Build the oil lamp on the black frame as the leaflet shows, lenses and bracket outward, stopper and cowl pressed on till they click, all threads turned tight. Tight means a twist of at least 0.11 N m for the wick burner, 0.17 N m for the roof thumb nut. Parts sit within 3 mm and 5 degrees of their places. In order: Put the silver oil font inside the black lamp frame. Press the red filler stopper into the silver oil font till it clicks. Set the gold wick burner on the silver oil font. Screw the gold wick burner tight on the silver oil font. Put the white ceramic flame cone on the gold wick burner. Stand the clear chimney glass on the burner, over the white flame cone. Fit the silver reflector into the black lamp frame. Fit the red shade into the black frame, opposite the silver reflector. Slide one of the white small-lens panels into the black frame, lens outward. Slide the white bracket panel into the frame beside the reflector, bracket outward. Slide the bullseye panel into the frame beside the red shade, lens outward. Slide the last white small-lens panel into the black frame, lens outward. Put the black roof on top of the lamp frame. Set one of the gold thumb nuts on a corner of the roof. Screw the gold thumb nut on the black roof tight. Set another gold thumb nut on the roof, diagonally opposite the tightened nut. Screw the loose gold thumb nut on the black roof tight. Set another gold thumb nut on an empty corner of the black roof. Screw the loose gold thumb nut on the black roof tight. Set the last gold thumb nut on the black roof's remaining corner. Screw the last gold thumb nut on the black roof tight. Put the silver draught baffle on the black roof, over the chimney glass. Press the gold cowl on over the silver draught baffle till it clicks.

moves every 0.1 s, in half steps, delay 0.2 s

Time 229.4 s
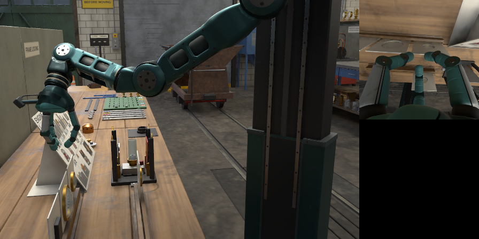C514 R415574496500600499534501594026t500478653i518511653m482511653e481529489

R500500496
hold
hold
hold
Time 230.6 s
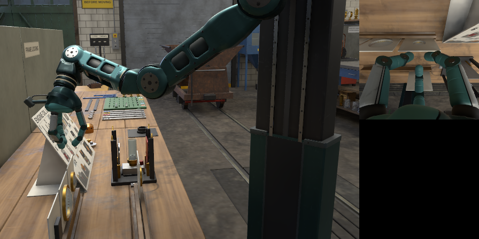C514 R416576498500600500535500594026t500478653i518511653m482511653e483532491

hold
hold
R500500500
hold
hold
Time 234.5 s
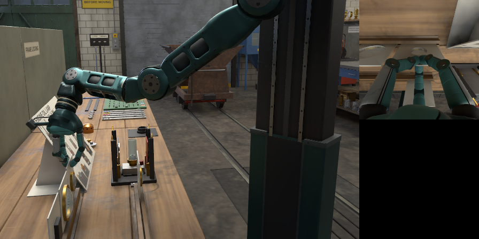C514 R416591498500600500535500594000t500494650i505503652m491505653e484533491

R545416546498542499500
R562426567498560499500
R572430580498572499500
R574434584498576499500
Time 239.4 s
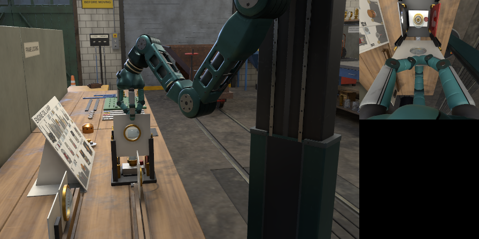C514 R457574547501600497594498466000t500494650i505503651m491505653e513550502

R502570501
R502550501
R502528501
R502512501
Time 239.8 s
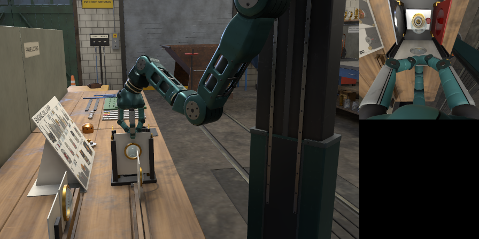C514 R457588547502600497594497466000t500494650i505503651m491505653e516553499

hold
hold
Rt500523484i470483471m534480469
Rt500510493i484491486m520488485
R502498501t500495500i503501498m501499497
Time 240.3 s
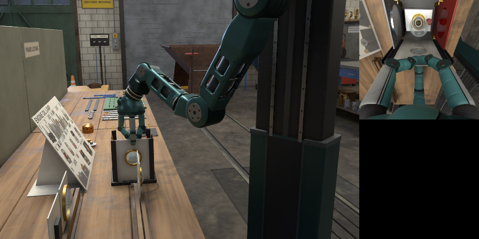C514 R457590547502600497594497466000t500494650i505503651m491505653e516554498

Rt500489502i510506501m494503500
R502498501i510506502m494504500
Rt500492502i509505502m494503500
R501494498
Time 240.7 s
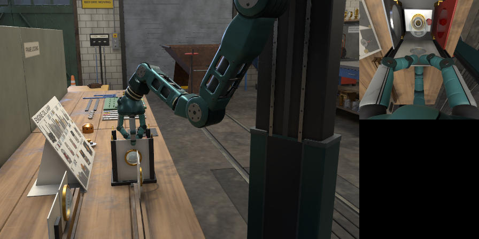C514 R457590547502600497594497466013t500485652i512507652m487508652e516554498

R500464496t500496500i504502500m496502500
R497434488499496502500t500497500
R487438459499486502500
R480460427500474500500
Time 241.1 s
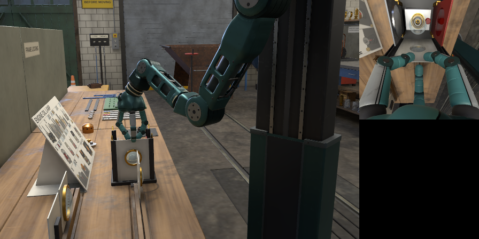C514 R457583546501600497594498467024t500480652i518510652m482510652e515553499

R471480397500462500500
R466494380500456500500
R467498373499452502500
R466498375499450502500
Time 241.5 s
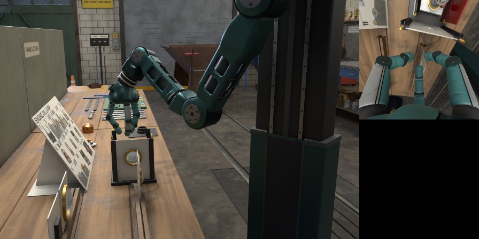C514 R452577525501600498600499493026t500479652i519511652m481511652e513555492

R464498374499450502500
R465498373497450501500
R467498373497450501500
R464498374499448502500
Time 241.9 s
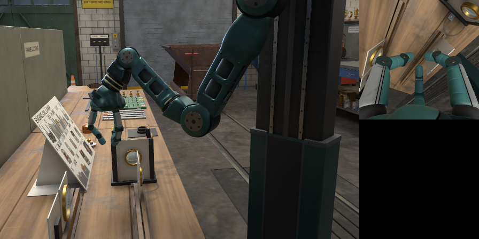C514 R445577497501600499595500531026t500479652i519511652m481511652e511556482

R464498374499448502500
R465498373499450502500
R464498374499452502500
R464498374500452500500
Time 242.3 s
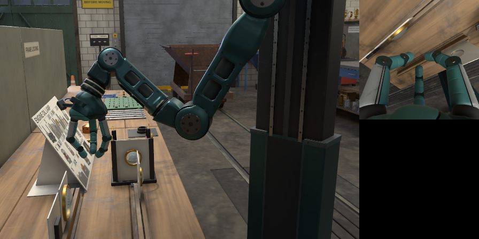C514 R437576469500600500576500565026t500479652i519511652m481511652e505555473

R467496373500454500500
R468496376499456502500
R468498390499462502500
R474498410497470501500
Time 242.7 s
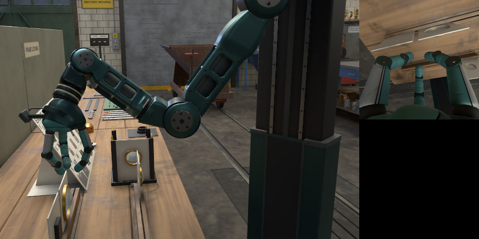C514 R430576441500600501549499587026t500479652i519511652m481511652e497549462

R486498448497482501500
R494498484
hold
hold
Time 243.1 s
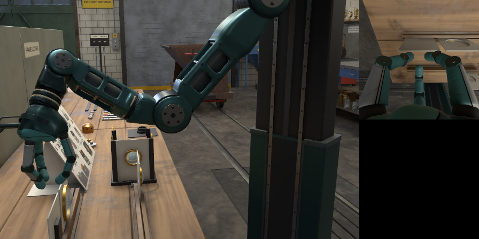C514 R427576428500600500535500594026t500479652i519511652m481511652e492545456

hold
hold
hold
R500502500
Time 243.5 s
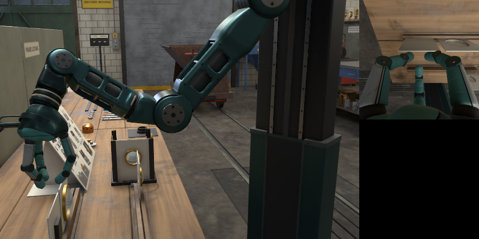C514 R427575429500600500535500594026t500479652i519511652m481511652e492545457

hold
R499500502
hold
hold
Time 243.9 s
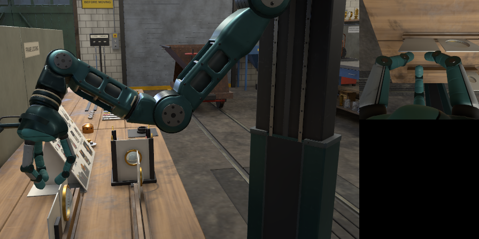C514 R427576429500600500535500594026t500479652i519511652m481511652e492545457

R500530500
R500560500
R502566501
R500556500
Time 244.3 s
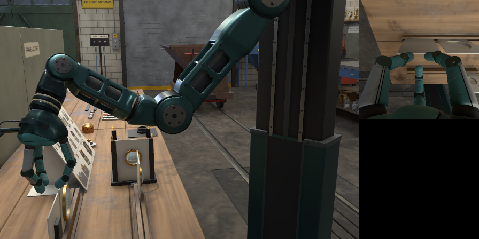C514 R427582429500600500535500594026t500479652i519511652m481511652e494547457

R500542500
R500524500
R500512500
hold
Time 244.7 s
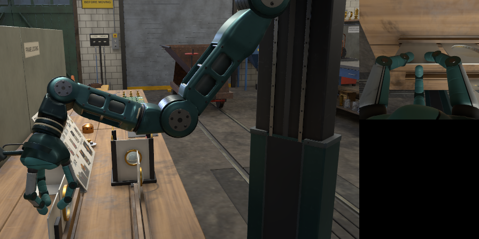C514 R427592429500600500535500594026t500479652i519511652m481511652e496549458

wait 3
Rt500503500i498499500m502499500
Rt500505500i496498500m504498500
Rt500505500
Rt500505500i496498500m504498500
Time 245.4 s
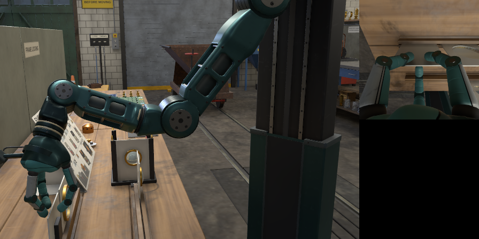C514 R427592429500600500535500594024t500480652i518510652m482510652e497549458

Rt500505500i496498500m504498500
Rt500505500i496498500m504498500
Rt500505500i496498500m504498500
Rt500505500i496498500m504498500
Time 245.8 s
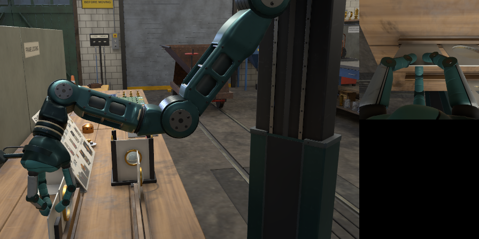C514 R427592429500600500535500594012t500487652i513508652m487508652e497549458

Rt500505500i496498500m504497500
Rt500500499i496497500m500500499
Rt500499499i495497500m500500499
R500500500
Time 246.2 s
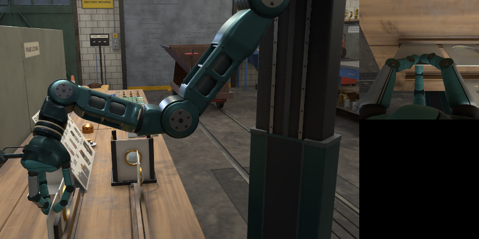C514 R427592429500600500535500594004t500492653i509505653m489506653e497549458

Rt500512494i487492490m516491491
Rt500523487i474485478m529483479
Rt500530479i466481465m537479466
Ri467481467
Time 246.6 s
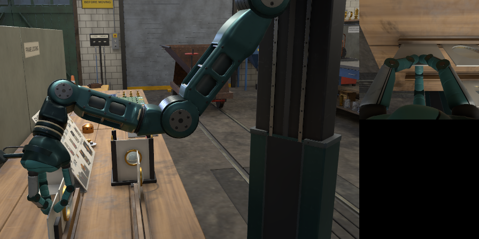C514 R427592429500600500535500594000t500493651i506503652m490506652e497549458

Rm535480468
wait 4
R500496500
hold
hold
hold
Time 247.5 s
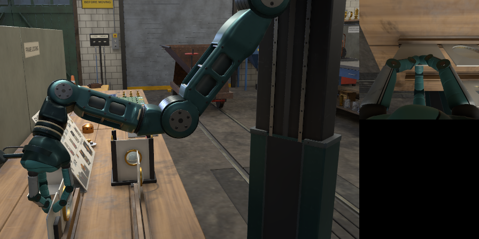C514 R427592429500600500535500594000t500494651i505503651m491505652e497549458

R500460500
R492422499501498503500
R464408502500490509500
R436412506500480515500
R415418515500472520500
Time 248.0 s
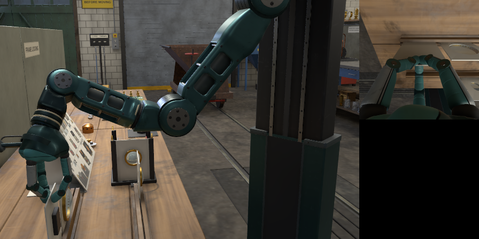C514 R423579429496600500532501595000t500494651i505503651m491505651e492545457

R403420520503466523500
R404418529505460522500
R410414541507458523500
R418414556512456523500
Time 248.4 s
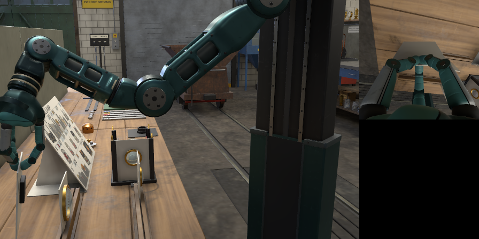C514 R403561433481598499507503600000t500494651i505503651m491505651e476528459

R425416565517452525500
R433420577522450525500
R442426590526448525500
R455438605532448527500
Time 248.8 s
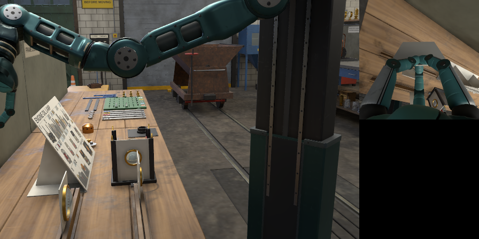C514 R385543446464593500472489595000t500494651i505503651m491505651e465505465

R467452614536448527500
R479464620542448523500
R487468623546450520500
R494474627548454515500
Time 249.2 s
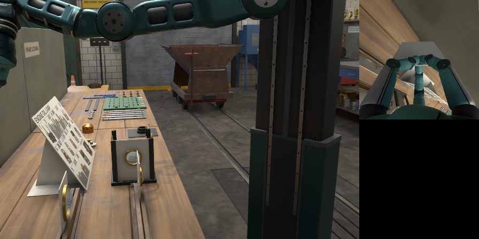C514 R376533468447585504446463575000t500494651i505503651m491505651e462490475

R499476626548458510500
R505474627550460507500
R514474627550460500500
R528474624547460493500
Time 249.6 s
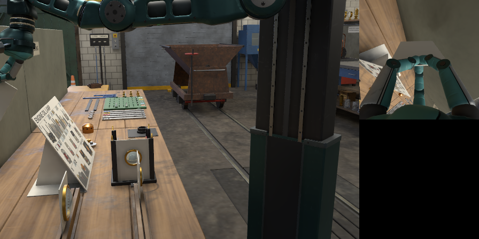C514 R374527496436576512432436535000t500494651i505503651m491505651e463487484

R539474620546462485500
R549474616545460478500
R560476612543458473500
R568486607540458470500
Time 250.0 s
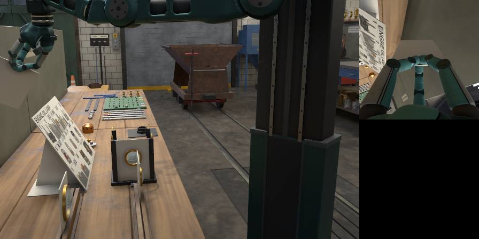C514 R381522524436575518423437490000t500494651i505503651m491505652e465484494

R578500600535456465500
R591516586529452460500
R600528571522450455500
R607540550512450453500
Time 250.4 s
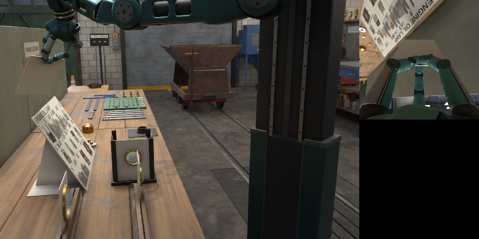C514 R399521550452585520423469444000t500494651i505503651m491505652e469491503

R612548534502450451500
R614556520495450452500
R609562511489450456500
R585566505488458464500
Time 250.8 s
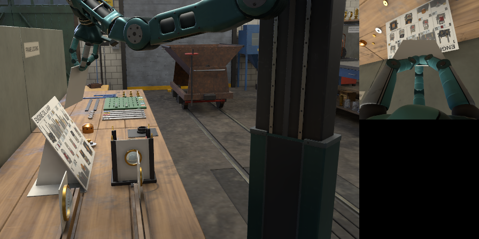C514 R421530558476596512441495420000t500494651i505503651m491505652e476506509

R556564501489470475500
R529540498494486489500
hold
hold
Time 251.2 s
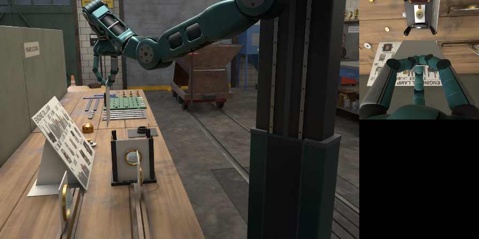C514 R438545560497600500464499407000t500494651i505503651m491505652e482517510

hold
R501508494504500500500
R500520489508498501500
R500526489508498501500
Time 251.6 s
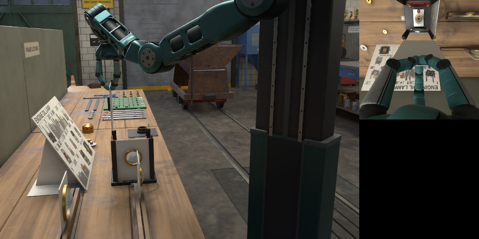C514 R438545559498600501464500407000t500494651i505503651m491505652e483518510

R501524494
R501522498502500501500
R501518503
R502512501
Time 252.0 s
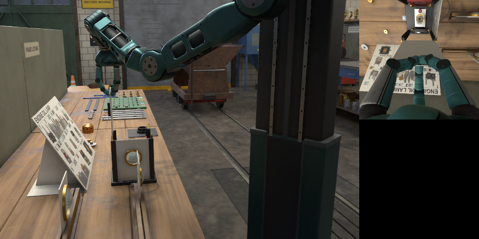C514 R438550558497600505465503406000t500494651i505503651m491505652e484523507

hold
R501498494
R501500494
R501506503496500500500
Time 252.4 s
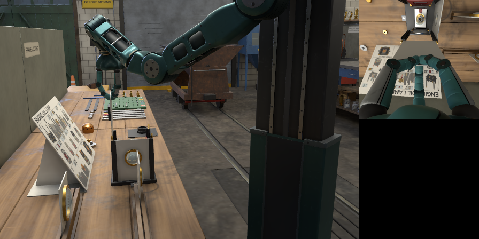C514 R439553558496600505465503406000t500494651i505503651m491505652e485524506

R499512513490500498500
R499508513
hold
hold
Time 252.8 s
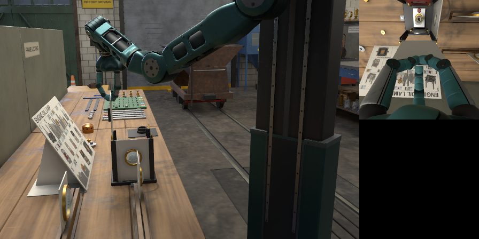C514 R438555559498600501465500406000t500494651i505503651m491505652e484522508

hold
hold
hold
hold
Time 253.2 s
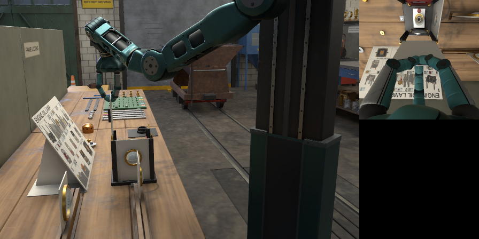C514 R438555559497600501465500406000t500494651i505503651m491505652e485522508

R503500499
hold
hold
hold
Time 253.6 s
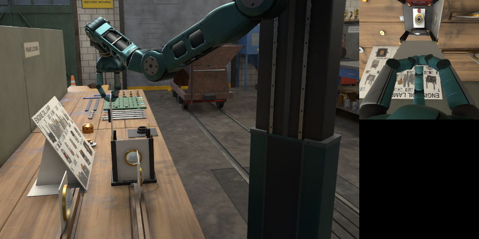C514 R438555559497600501465500406000t500494651i505503651m491505652e485523508

R500530500
R502562501
R502576501
R499574502
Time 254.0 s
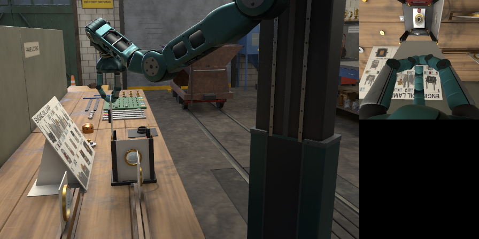C514 R439560559498600501465500406000t500494651i505503651m491505652e486525507

R500572500
R502572501499500502500
R502574501
R502570501
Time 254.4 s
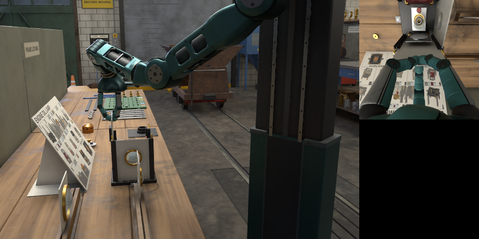C514 R438578560497600500465499406000t500494651i505503651m491505652e488529506

R503552499
R503530499
R504512500
hold
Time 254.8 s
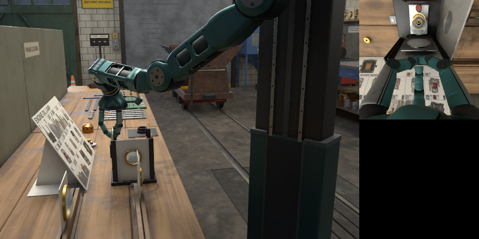C514 R438590560497600500465499406000t500494651i505503651m491505652e489530506

hold
Rt500524483i470483472m532481472
Rt500511492i484491486m519489486
R503498499t500495500i502501498m501499498
Rt500489502i510505501m494503501
Rm494504501
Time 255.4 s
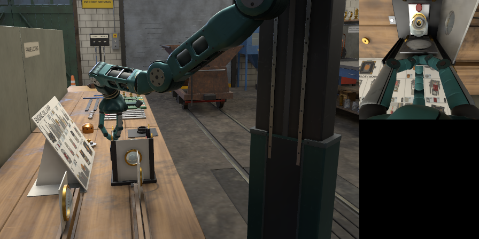C514 R438590560497600500465499406000t500493651i506503651m491505652e489530506

Rt500493502i508505503m495503501
R500494500t500497500i504502501
R499466497t500495500i505503500m496502500
R498436490500498500500i503502500
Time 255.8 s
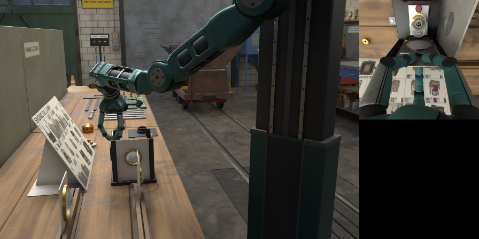C514 R439590560497600500465499406018t500483653i515509653m484509653e489530506

R494430464499490497500m498501500
R487438435499482497500
R482452409501474498500
R477464389501470498500
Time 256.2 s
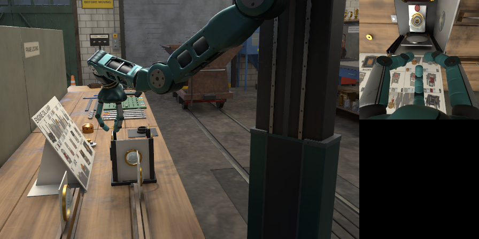C514 R438578554498600500470499405026t500479653i518510652m482511652e489533502

R476474382499466497500
R476478382499464497500
R476484382498464499500
R476490382498462499500
